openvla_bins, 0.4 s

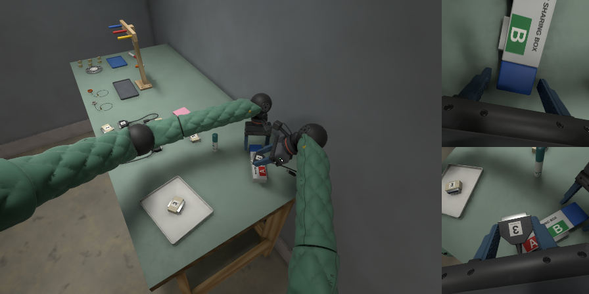R 144 39 837, -67 33 66, 33 -66 67, 53. L 160 3 1026, -2 87 50, -100 -2 -1, 80. Camera 748, 2 -71 -71

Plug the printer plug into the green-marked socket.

128 128 128 128 128 128 99 128 131 130 128 128 128 186
